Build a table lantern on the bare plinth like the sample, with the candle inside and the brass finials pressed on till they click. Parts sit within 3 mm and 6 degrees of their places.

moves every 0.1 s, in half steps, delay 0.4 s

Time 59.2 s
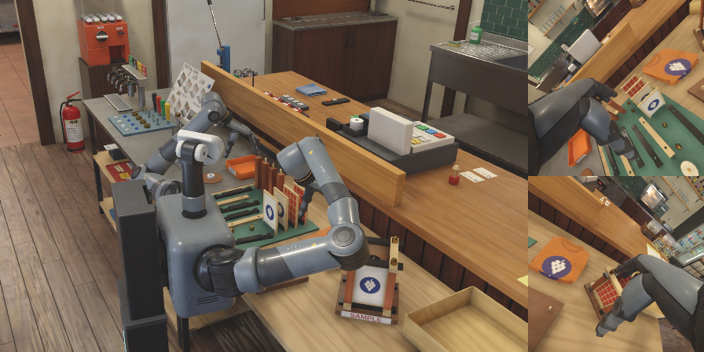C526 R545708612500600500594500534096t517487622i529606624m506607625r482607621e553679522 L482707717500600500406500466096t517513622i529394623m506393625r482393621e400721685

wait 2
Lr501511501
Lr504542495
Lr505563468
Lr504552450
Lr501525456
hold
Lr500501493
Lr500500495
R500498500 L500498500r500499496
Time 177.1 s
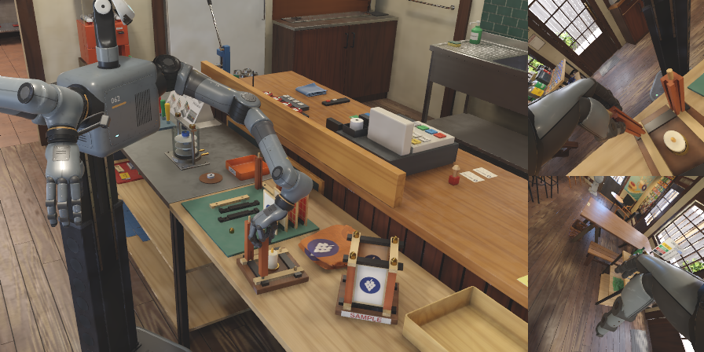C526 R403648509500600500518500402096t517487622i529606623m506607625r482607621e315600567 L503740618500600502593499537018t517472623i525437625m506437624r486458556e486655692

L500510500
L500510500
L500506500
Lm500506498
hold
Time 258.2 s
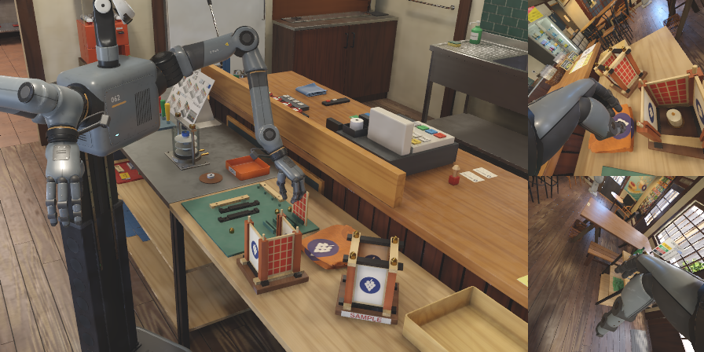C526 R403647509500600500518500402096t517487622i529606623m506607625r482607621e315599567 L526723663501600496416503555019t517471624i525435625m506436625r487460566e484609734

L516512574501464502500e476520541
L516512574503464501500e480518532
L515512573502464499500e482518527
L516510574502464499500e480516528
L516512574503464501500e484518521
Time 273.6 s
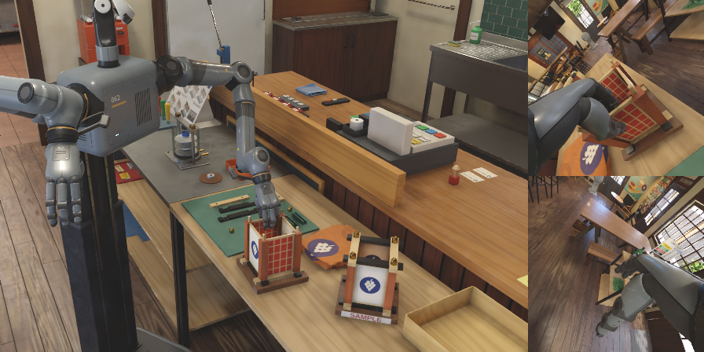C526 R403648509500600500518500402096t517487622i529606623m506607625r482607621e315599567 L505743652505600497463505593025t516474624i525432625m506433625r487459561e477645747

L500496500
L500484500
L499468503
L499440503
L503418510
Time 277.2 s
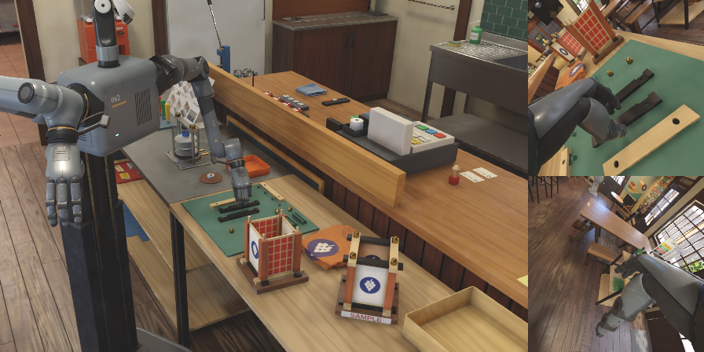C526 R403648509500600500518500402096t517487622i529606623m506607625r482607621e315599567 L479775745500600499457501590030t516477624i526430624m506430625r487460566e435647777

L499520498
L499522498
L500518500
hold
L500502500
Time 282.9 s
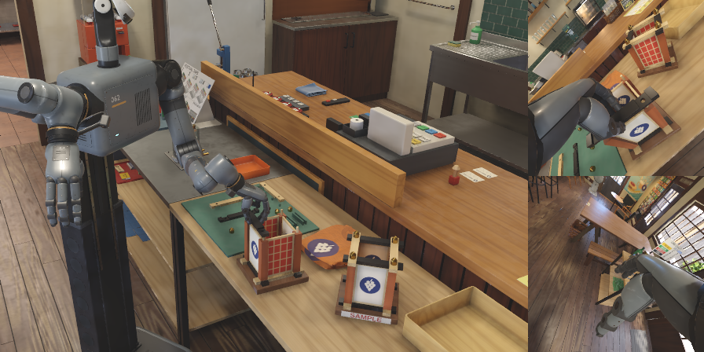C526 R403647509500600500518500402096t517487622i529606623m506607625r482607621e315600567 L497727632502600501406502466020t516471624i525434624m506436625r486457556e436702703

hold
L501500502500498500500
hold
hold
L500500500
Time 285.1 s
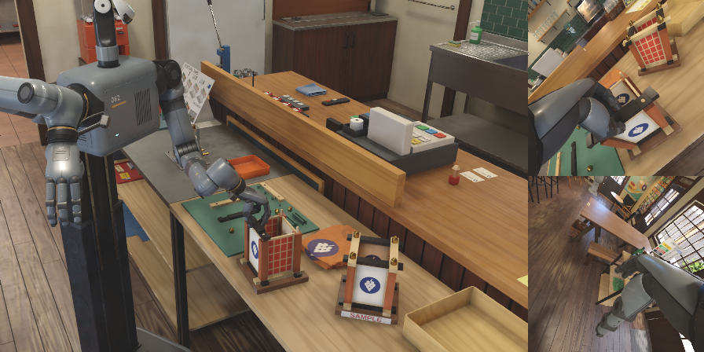C526 R403648509500600500518500402096t517487622i529606623m506607625r482607621e315600567 L498731633502600501407502464020t516471624i525434624m506436625r486457556e435702703

hold
hold
hold
hold
Lt501495499i500502500m500503499
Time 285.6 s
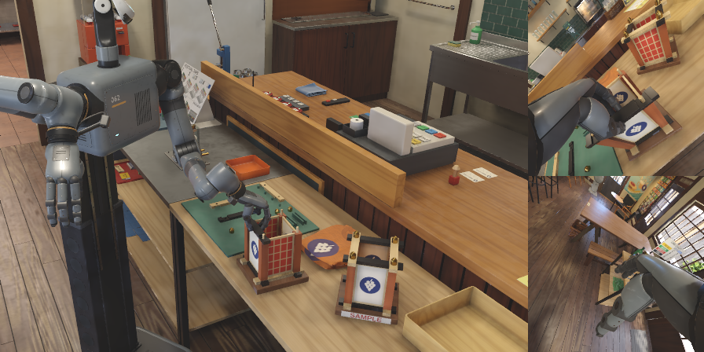C526 R403648509500600500518500402096t517487622i529606623m506607625r482607621e315600567 L498734633502600501407502464020t516471624i525434624m506436625r486457556e435703704

Lt500499500i500501500m500501500
Lt500501500i500499500m500499500
Lt500502500i500498500m500498500
Lt500502500i500497500m500497500
Lt500503500i500497500m500497500
Lt500504500i500497500m500496500r500502504
Li500499500r500503506
Li500499500r500502507
Lr500501506
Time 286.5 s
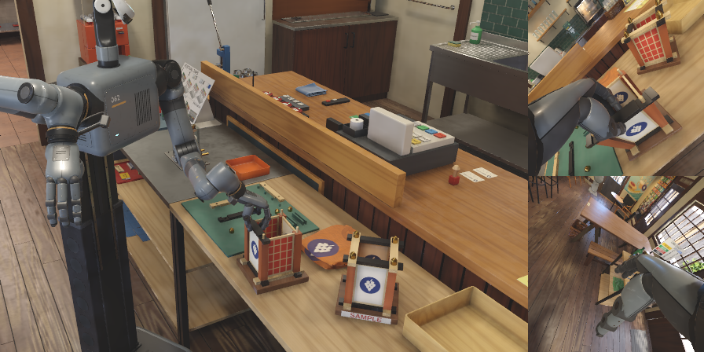C526 R403648509500600500518500402096t517487622i529606623m506607625r482607621e315600567 L498734633502600501407502464024t516474624i525432625m506433625r486457556e435703704

L498492501t501500500r500500505
L500478500
L497458508500504500500e509498509
L494438525500510500500e511498526
L492446546500520500500
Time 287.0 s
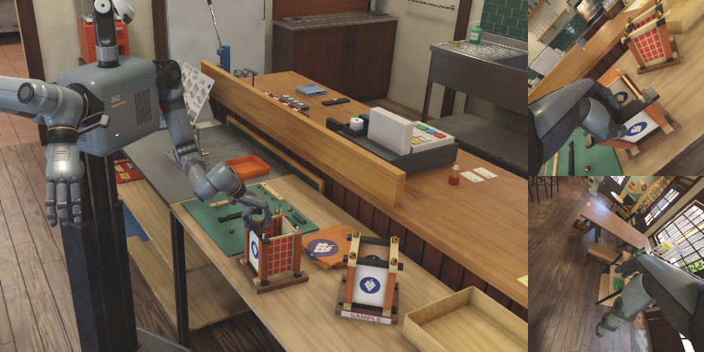C526 R403648509500600500518500402096t517487622i529606623m506607625r482607621e315600567 L498734633502600501407502464031t516477624i526430625m506429625r487460563e435703704

L485476570500530500500
L483504584501536502500
L482522587501538502500
L481534585500538500500
L481540585498536501500
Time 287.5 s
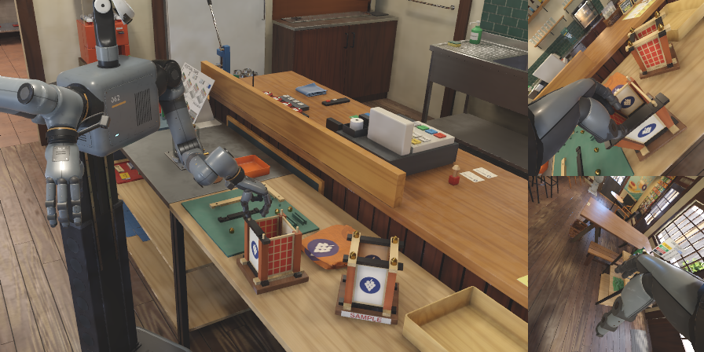C526 R403648508500600500518500402096t517487622i529606623m506607625r482607621e315599567 L497723638502600500404502471031t517477624i526429625m506429625r487460566e436702710

L483544584499536503500
L481546585501538502500e463430611
L481546583500536500500e468420603
L481548585500536500500
L484548586498536501500
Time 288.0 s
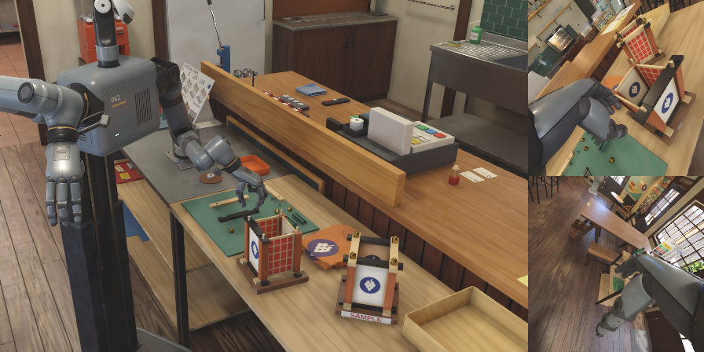C526 R403647509500600500518500402096t517487622i529606623m506607625r482607621e315600567 L493729661502600500400502506031t517477624i526429625m506429625r487460566e425696742

L483546584498536501500
L483546584500538500500
L483548584500538500500
L483546584498536501500
L484546586498536501500
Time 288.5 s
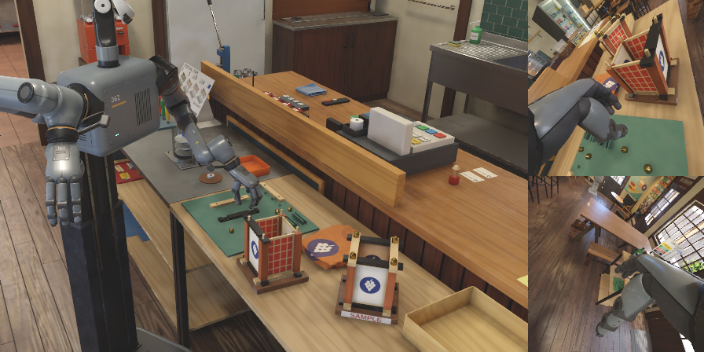C526 R403647509500600500518500402096t517487622i529606623m506607625r482607621e315600567 L488742685501600500409501540031t517477624i526429625m506429625r487460566e416675768

L484548586500536500500
L483550584500538500500
L485554579498536501500
L487560569498530501500
L492558551500520500500
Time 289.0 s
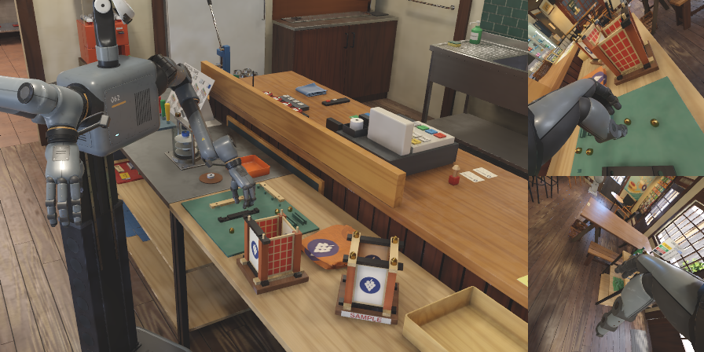C526 R403648509500600500518500402096t517487622i529606623m506607625r482607621e315600567 L484755708501600499428501570031t517477624i526429625m506429625r487460566e419654779

L496546524500510500500
L498528505
L498512501
L499502498
hold
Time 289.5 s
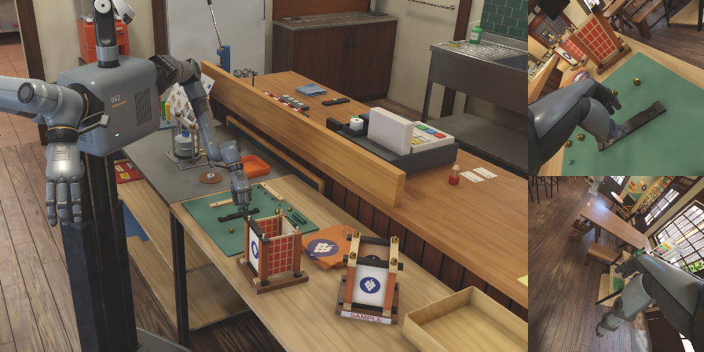C526 R403647509500600500518500402096t517487622i529606623m506607625r482607621e315600567 L480770727501600499452502588031t517477624i526429625m506429625r487460566e427651778

hold
hold
L500510500
L498520501503502501500
L500522500
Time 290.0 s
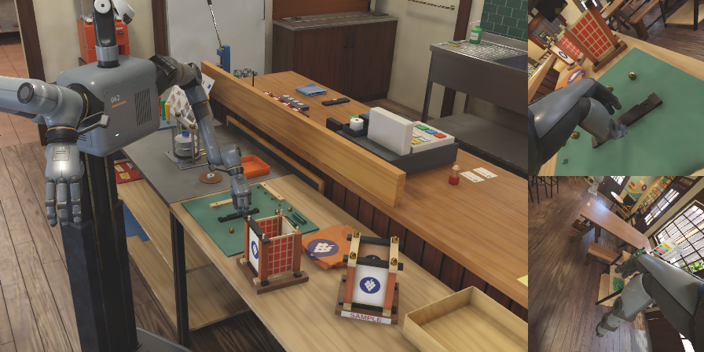C526 R402648509500600500518500402096t517487622i529606623m506607625r482607621e315600567 L480774728501600499453501588031t517477624i526429625m506429625r487460566e428654777

L500518500
L500510500
hold
hold
hold
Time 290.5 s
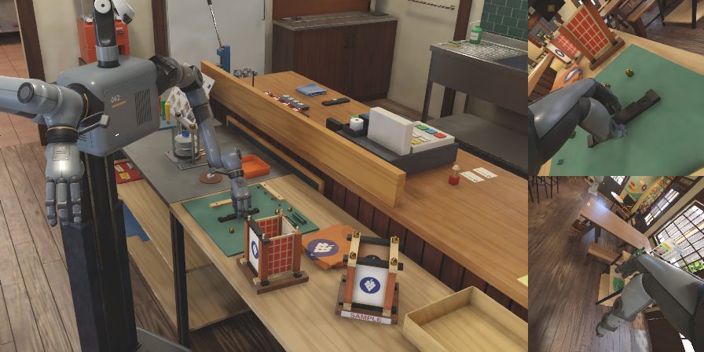C526 R403648509500600500518500402096t517487622i529606623m506607625r482607621e315600567 L480778728500600500454500589031t517477624i526429625m506429625r487460566e429657776

Lt500493500i500505500m500506500
hold
Li500505500m500506500
Li500505500m500506500
Lt500496499i500501500m500502499
Lt500492498i500502499m500503498r500500499
Lt501487496i500503498m500504497r500500497
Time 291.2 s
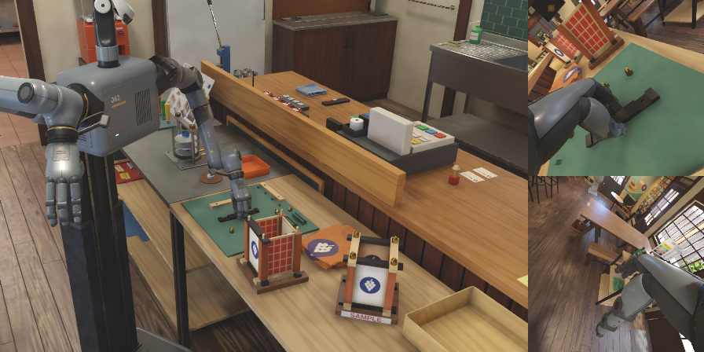C526 R403648509500600500518500402096t517487622i529606623m506607625r482607621e315600567 L480779728500600500454500589023t517473624i525433625m506434625r487460566e429658776

Li500505499m500505498
Lm500506498r500500497
Li499506499r500500497
hold
Lr500500497
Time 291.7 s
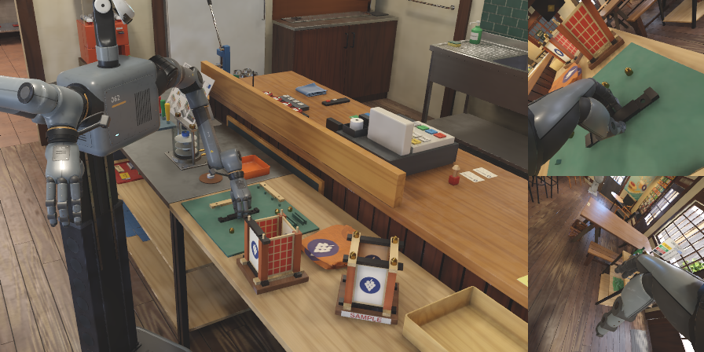C526 R403648509500600500518500402096t517487622i529606623m506607625r482607621e315600567 L480779728500600500454500589020t517471624i525434625m506435625r487460565e429658776

hold
Lr500500497
hold
L500492500
L500478500r500499499
L502458495500498500500
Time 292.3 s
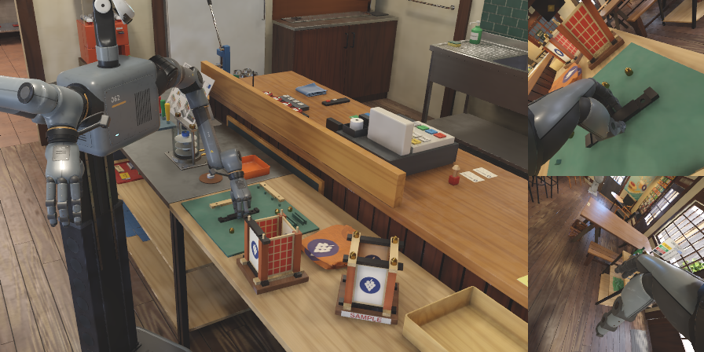C526 R403648509500600500518500402096t517487622i529606623m506607625r482607621e315600567 L480779728500600500454500589020t517471623i525434625m506435625r487460560e429658776

L506436486500492500500
L515422471500486500500r500499499
L522418454499478498500
L531422440499472498500
L535432434500468500500
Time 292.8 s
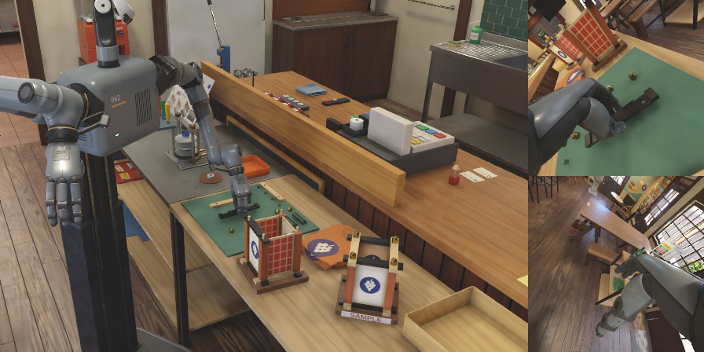C526 R403647509500600500518500402096t517487622i529606623m506607625r482607621e315600567 L480772727500600500453500588020t517471623i525434625m506435625r487459558e429653777

L539438430500466500500
L541444429499464498500e499528494
L541450429501464497500e503546488
L538456428502464499500
L538458428500464500500
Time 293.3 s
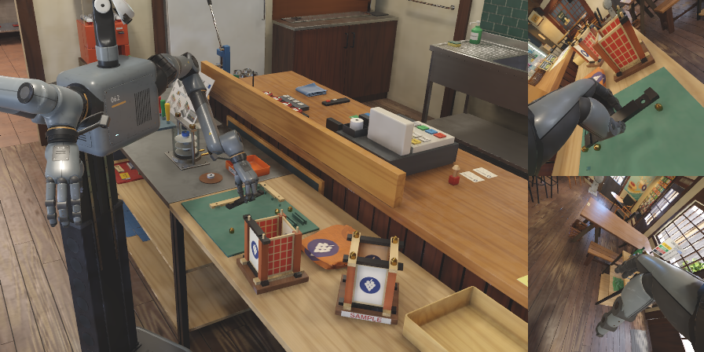C526 R402648509500600500518500402096t517487622i529606623m506607625r482607621e315600567 L488751713501600500433501574020t517471623i525434625m506435625r487458557e425645780

L539458430499466498500
L539458430501466497500
L539458430501464497500
L540458431499464498500e552570437
L540458431500464500500
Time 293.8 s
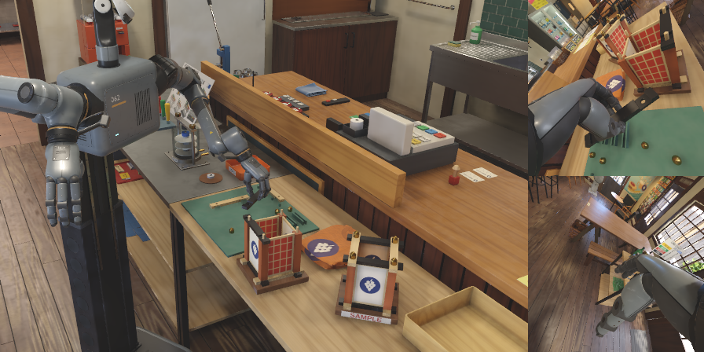C526 R403647509500600500518500402096t517487622i529606623m506607625r482607621e315599567 L498738693501600500411501547020t517471623i525434625m506435625r487458557e427659776

L542458431502464499500
L541458429501464497500
L541460429499464498500
L539466430500466500500
L540476431499466498500
